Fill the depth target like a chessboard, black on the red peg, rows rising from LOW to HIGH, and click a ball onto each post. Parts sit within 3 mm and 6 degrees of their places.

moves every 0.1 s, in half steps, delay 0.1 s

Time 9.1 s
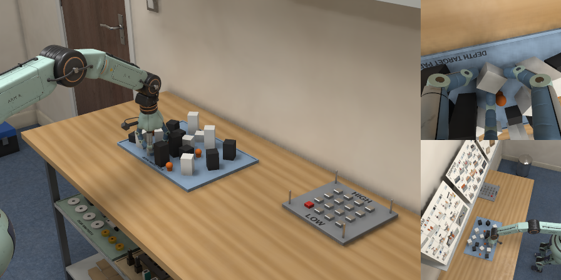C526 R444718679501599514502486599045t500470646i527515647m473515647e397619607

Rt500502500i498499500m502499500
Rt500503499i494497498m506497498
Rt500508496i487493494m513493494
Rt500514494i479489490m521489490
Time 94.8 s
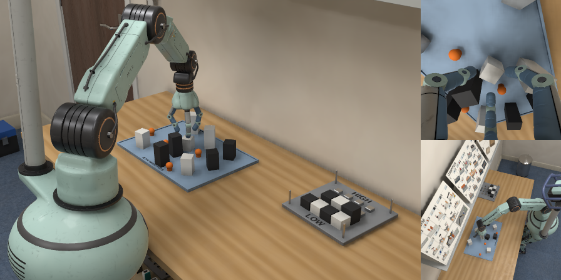C526 R474709687500600500594500466054t500465646i530517646m469518647e453596618

R500530500
R500514500
hold
hold
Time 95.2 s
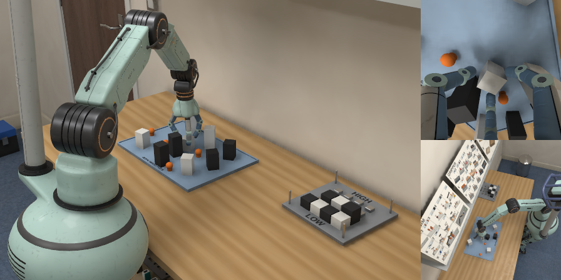C526 R474713687500600500594500466054t500465646i530517646m469518647e453599619

hold
Rt500510500i496498500m505497499
hold
Rt500504500i496498500m505497500
Rt500502500i496498500m504498500
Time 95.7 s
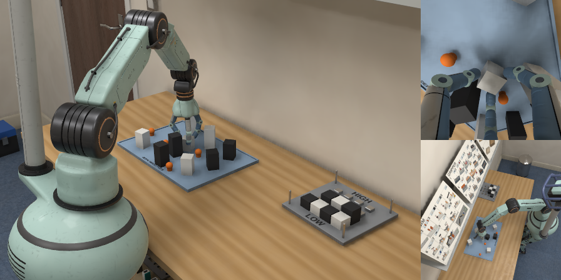C526 R474713687500600501594500466042t500474646i526515646m474515646e453599619

Ri496498500m504498500
Ri498499499m503499499
Rt500506498i491495497m509495497
Rt500512495i484491492m517491492
Rt500515493i479489489m521489489
Rt500513494i480490490m520490490
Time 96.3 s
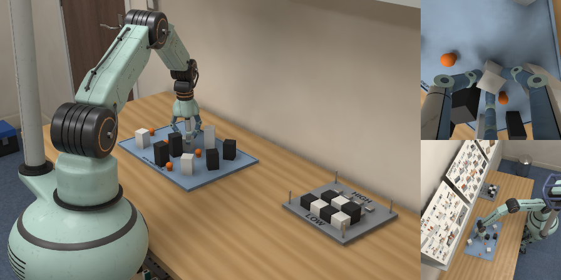C526 R474713687500600501594500466036t500477645i524512646m476513646e453599619

R500490500
R500470500t500513495m520490491
R509446491i480490491
R522426478500504500500
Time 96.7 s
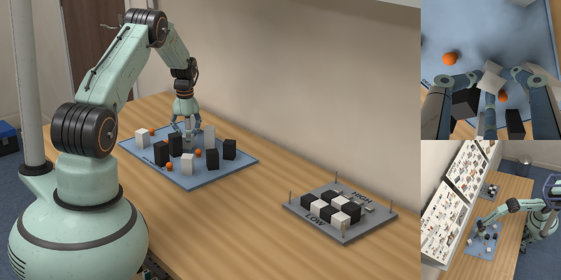C526 R474709687500600501594500466035t500477645i524512645m476512645e453594617

R542426459500510500500
R561442443500512500500
R570462434498512501500
R575478430498514501500
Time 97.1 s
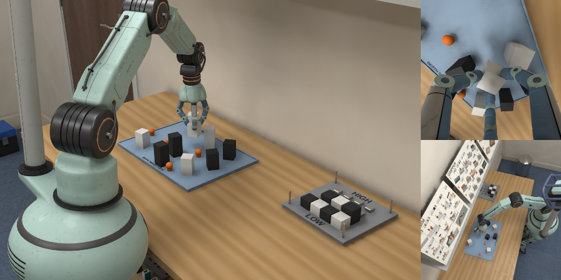C526 R484695677501600501591500459035t500477645i524512645m476512646e458583608

R578490428500514500500
R580496427500514500500
R579500425498514501500
R579502425498514501500
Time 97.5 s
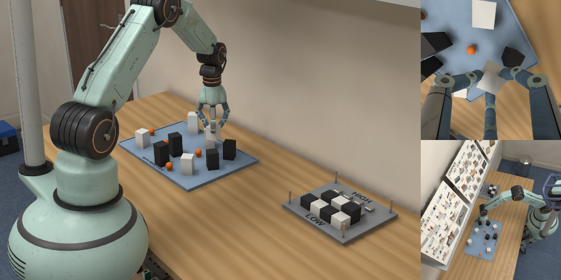C526 R502693661500600501586501450035t500477645i524512645m476512646e466578599

R580502427499514498500
R580502427499514498500t500513494i479491490m521491490
R577502426498514501500
R578502428498514501500
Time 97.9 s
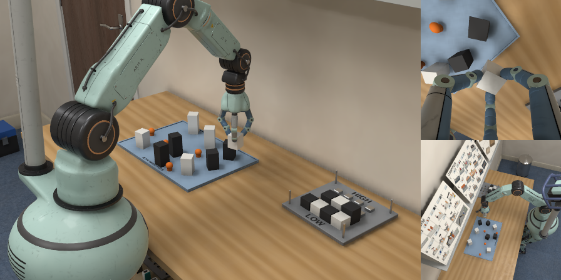C526 R519693644500600501581501441035t500477645i524512645m476513645e475577591

R578502428500514500500
R577502426499514498500
R578502428499514498500
R578502428500514500500
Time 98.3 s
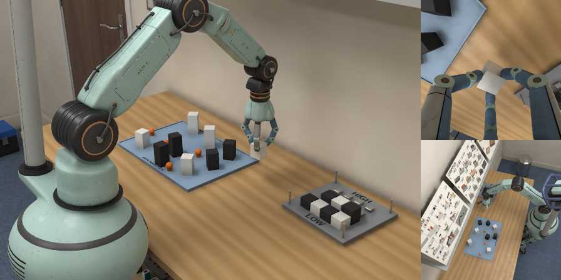C526 R537694628500600501574501432035t500478645i524513645m476513645e484579583

R578502428500514500500
R578502428499514498500
R578506428499512498500
R580510427500514500500
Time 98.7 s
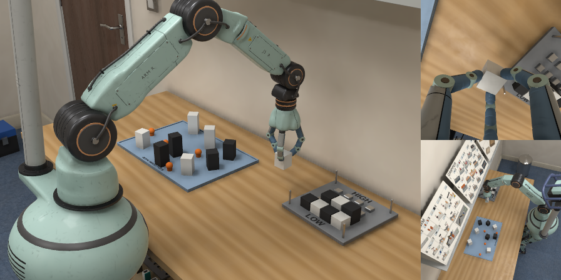C526 R554694612500600501566501425035t500478645i524513645m476513645e492584575

R576512429500514500500
R570514434499512498500
R557512447499508498500
R538510463
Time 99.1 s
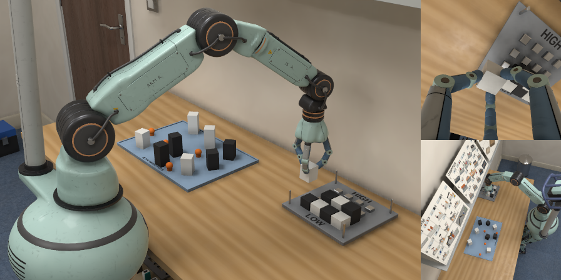C526 R570697597499600501559501419035t500478645i524513645m476513645e501592568

R522506480
hold
Ri479492491
hold
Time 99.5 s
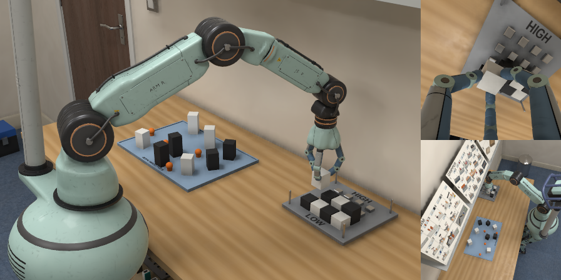C526 R574698593500600501558501419035t500478645i524513645m476513645e502594567

hold
R500518500497502499500
R499536503
R499546503499502498500t500512495m522492490
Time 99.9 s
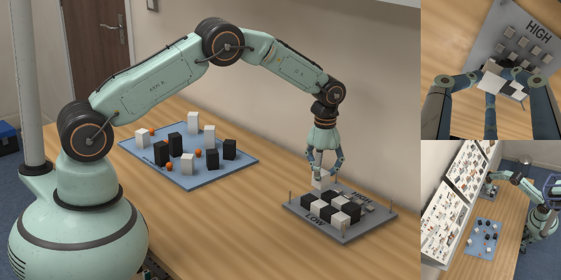C526 R574701593500600500558500418035t500478645i523513645m476513645e503596568

R500548500
R500538500
R500526500
R500518500
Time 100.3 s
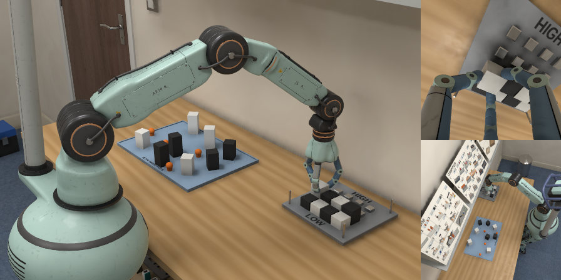C526 R574710593501600500557499418035t500478645i524513646m477513646e505600569

R500514500
R500508500
hold
hold
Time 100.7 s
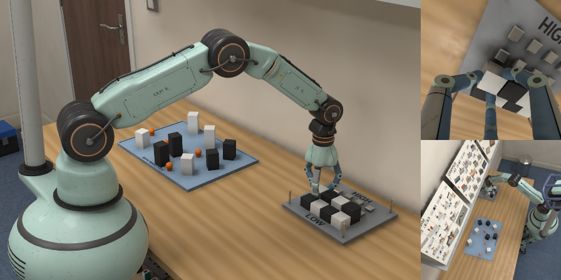C526 R574712593501600500557499418036t500477645i524514646m476514646e505601569

Rt500506498i488496496m511495496
Rt500499500i499500500m501500500
Rt500498500i502501500m498501500
Rt500496500i503502500m497502500
Ri503502500m497502500
hold
Rt500499500i499500500
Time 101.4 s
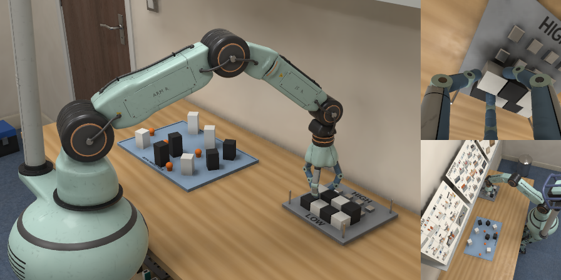C526 R574712593501600500557499418044t500473645i528515646m473515646e505601569

hold
R498492501t500494500i502501500m496503500
R497474504t500493501m495503501
R478466515500498500500i503502500m498501500
R447470537500496500500t500497501m500500501
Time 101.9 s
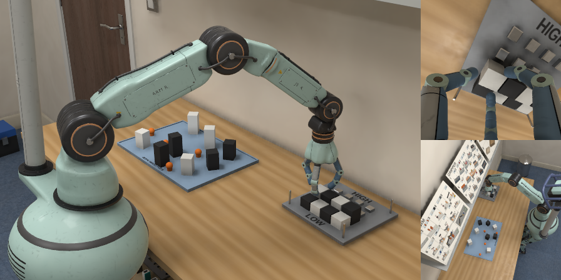C526 R572708595501600500557499418053t500467646i529516646m469518646e503597569

R425478555497496499500
R415486562497494499500
R410490562497494499500i500500501
R410492562499494498500
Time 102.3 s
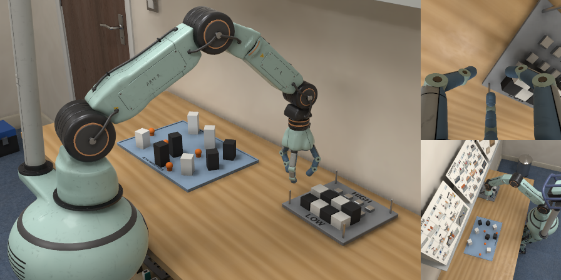C526 R554704608502600498561497421054t500466646i530517646m470518647e494586577

R409492565499494498500
R409492565497494499500
R408492566497494499500
R408492566
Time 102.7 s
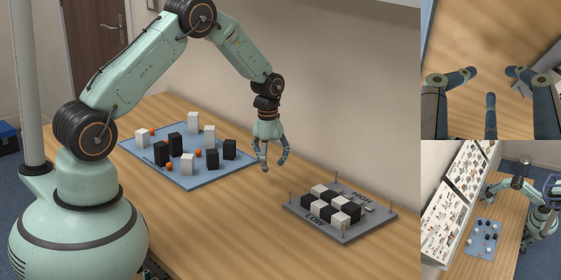C526 R534703622504600497564495424053t500466646i530517647m470518647e483579585

R411492564498496501500
R411492564497494499500
R411492564499494498500
R409492565500494500500
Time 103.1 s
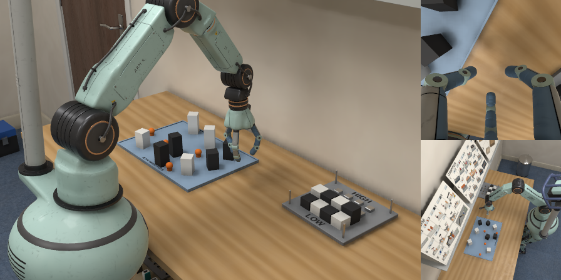C526 R514701636506600496567493426053t500466646i530517647m470518647e472576592

R409492565498494501500
R411492564497494499500
R411492564499494498500
R411492564499494498500
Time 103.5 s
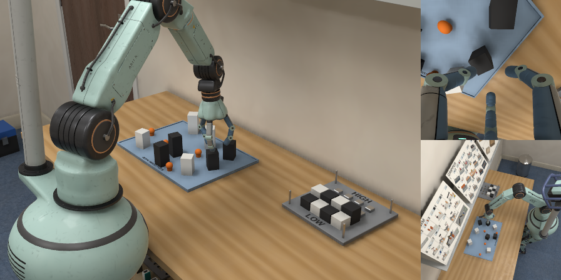C526 R494699651507600495570491429053t500466646i530517647m470518647e461575599

R411492564498494501500
R411494564498496501500
R410494567497496499500
R408492566497494499500
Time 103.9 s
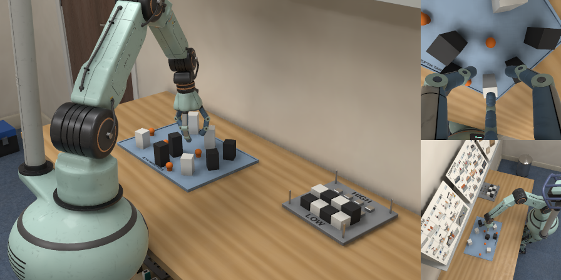C526 R474697665508599493573489432053t500466646i530517647m470518647e450577607

R408492566499494498500
R409494565499494498500
R411496564500494500500
R409500565498494501500
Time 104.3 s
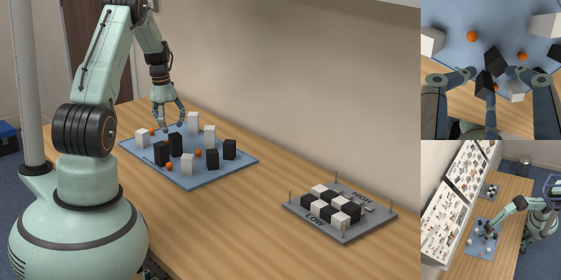C526 R454696679510599492576487436053t500466646i530517647m470518647e439582614

R411506564497494499500
R417512561
R431512550500496500500
R454510534
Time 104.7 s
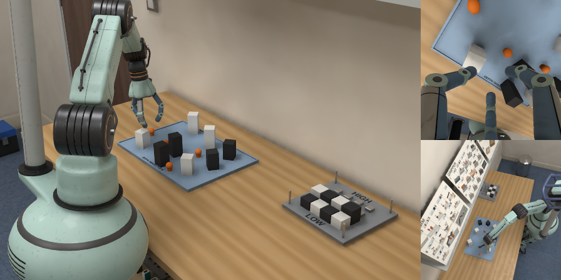C526 R436698692511599491578486439053t500466646i530517647m470518647e430593622

R476506519
R492504506
hold
hold
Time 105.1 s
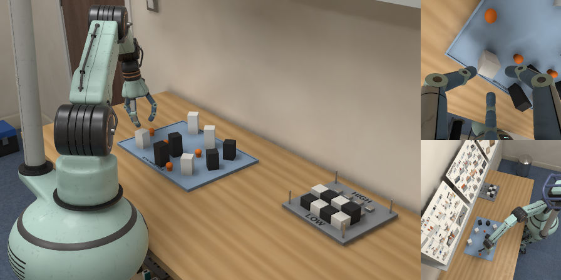C526 R433699694511599491578486439053t500466646i530517647m470518647e428595623

hold
R500514500
R500528500502500499500
R500540500
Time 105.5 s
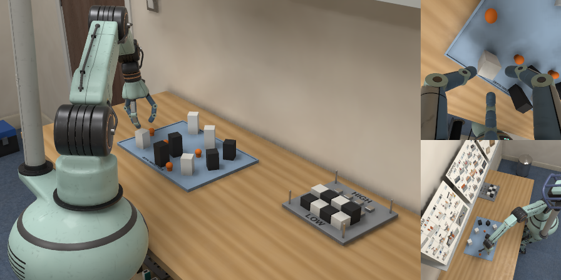C526 R433702694511599492578486439053t500466646i530517647m470518647e428597624

R500542500
R502536499
R500524500
R500512500
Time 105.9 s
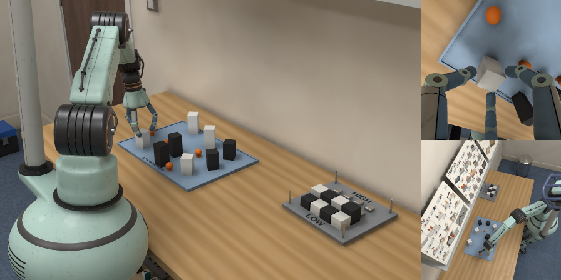C526 R433709694511599492578486439053t500466646i530517647m470518647e428601625

R500504500
hold
hold
Rt500505500i495497500m505497500
hold
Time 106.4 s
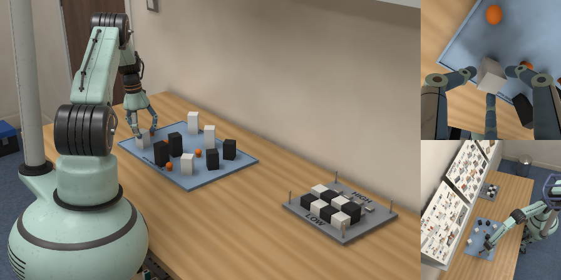C526 R433710694511599492578486439051t500467646i529517647m471517647e428601625

Rt500505500i495497499m505497499
Rt500505500i495497499m505497499
Rt500501500i497499499m503498499
Rt500505498i490495497m510495497
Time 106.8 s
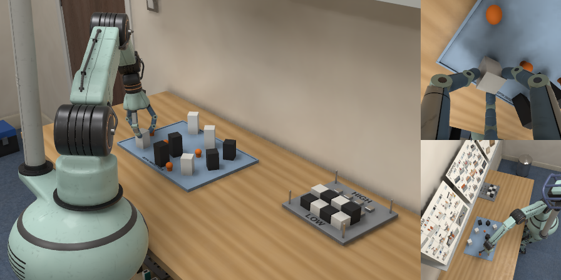C526 R433710694511599492578486439040t500473646i525513647m475514647e428601625

Rt500511496i483491493m517491493
Rt500515493i478488489m522488489
R500496500t500514494i478490489
R500480500m521490490
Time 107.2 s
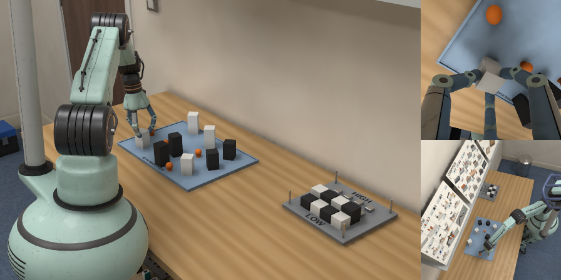C526 R433709694511599492578486439036t500475645i523512646m476512646e428601625

R502458499t500512495
R510432493
R521414483500502500500
R544420467
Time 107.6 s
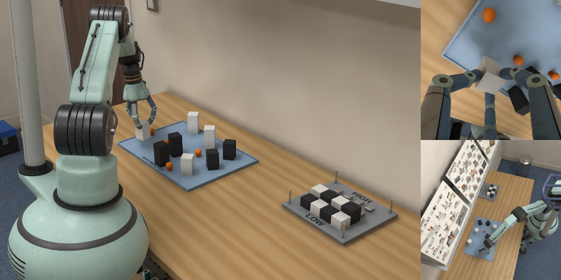C526 R435696693511599493578487438036t500475645i523512646m476512646e429592621

R566438454498504501500
R580460445498506501500
R583478439
R587490437500504500500
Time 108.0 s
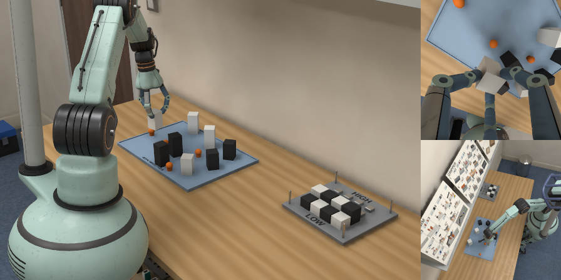C526 R452686681510599492576487436036t500475645i523512646m476512646e437579612

R587498437499506498500i479491490m522491490
R587502437
R587502437498504501500
R587502437498504501500
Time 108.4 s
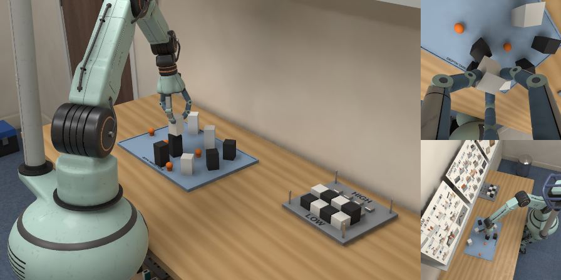C526 R471686667510599492574487434036t500475645i523512646m476512646e447573604

R589504436500504500500
R588504439500506500500
R587504437
R587502437499504498500
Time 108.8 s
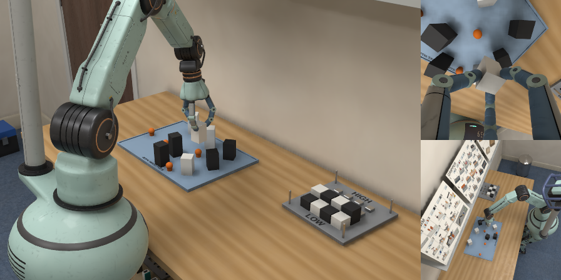C526 R490687653509599491571487431036t500475645i523512646m476512646e456570597

R587502437499504498500
R587504437499504498500
R586504440500504500500
R588504439500506500500
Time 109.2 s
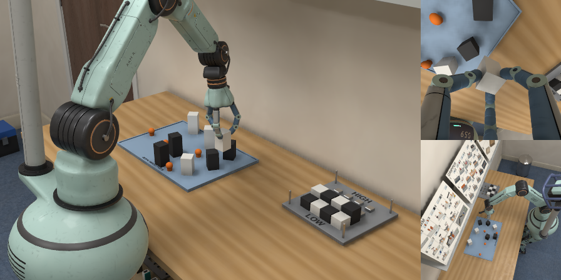C526 R510688639509599491569487429036t500475645i523512646m476512646e465570591

R585504438
R587502437499504498500
R588502439499504498500i478492489m522492489
R588504439500504500500
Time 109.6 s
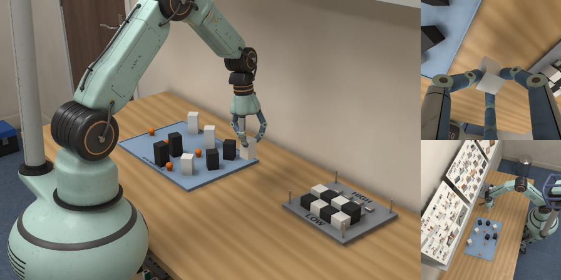C526 R529689625509599491567487427036t500476645i523512646m476512646e474572585

R587504437500504500500
R587504437499506498500
R588502439
R589504436499504498500
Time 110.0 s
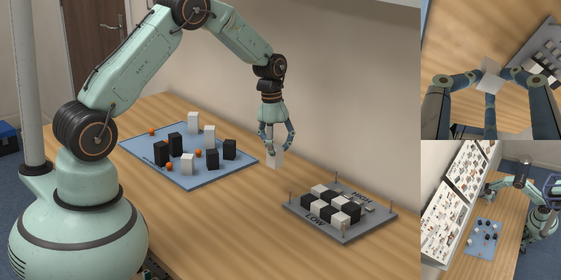C526 R551690610508599490564487424035t500476645i523512646m476512646e484577578

R588504439500504500500
R588504439500504500500
R588504439499504498500
R589504436499506498500
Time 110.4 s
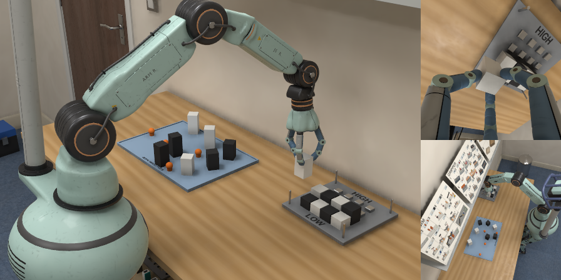C526 R568690598508599490562487422035t500476645i523512646m476512646e495585572

R587506437
R586508440499504498500
R586510440499504498500
R583514441499504498500
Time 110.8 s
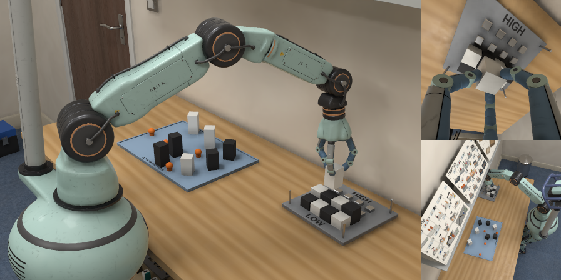C526 R587692584507599489559487420035t500476645i523512646m476512646e505598566

R574516448
R555514462
R533510477
R515502490i477493490m523492490
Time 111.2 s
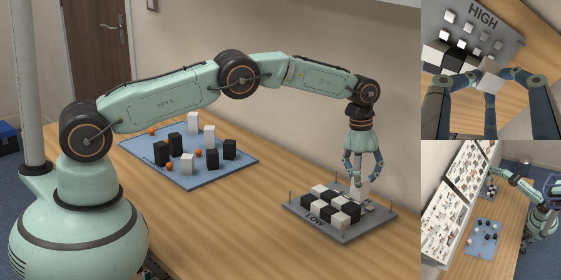C526 R599695575507599489558487420035t500476645i523512646m476512646e512614561

R505500497
hold
hold
R498516501
R497534499
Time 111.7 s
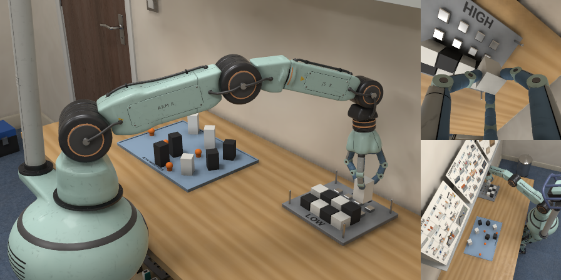C526 R600695575508599489558486420035t500476645i523513646m476512646e513615561

R499544498
R499546498
R500536500501500497500
R500526500
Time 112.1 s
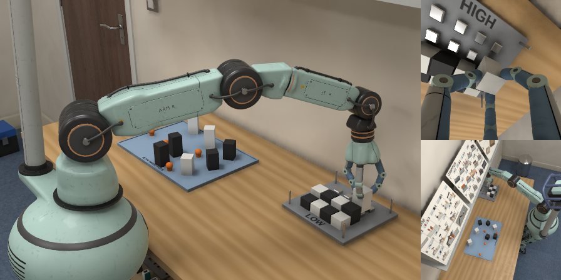C526 R600705574508599489558486420036t500476645i523513646m476512646e513619561

R500518500t500511496i477492489m524493489
R500514500
R500506500
R500502500
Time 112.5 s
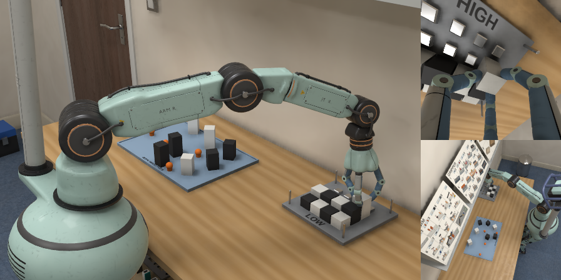C526 R600708574509599489558486420035t500476645i523513646m476513646e514620561

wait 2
Rt500505498i488496496m512496496
Rt500499500i499500500m501500500
Rt500498500i502501500m498501500
Rt500496500i503502500m497502500
Rm497502500
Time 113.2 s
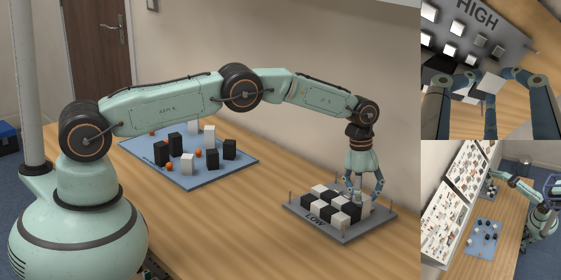C526 R600708574509599489558486420040t500474645i526514646m475514646e514620561

hold
hold
hold
R500490500t500496501i502502500m495503501
R500470500t500495501i503502500m494504501
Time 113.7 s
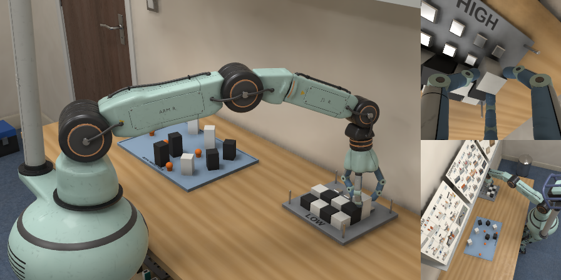C526 R600708574509599489558486420046t500471645i528515646m472516646e513620561

R492444511501498502500t500495501m497502501
R475426526501494502500
R456426546501488502500m501500500
R438446564500486504500t500499500i500501500
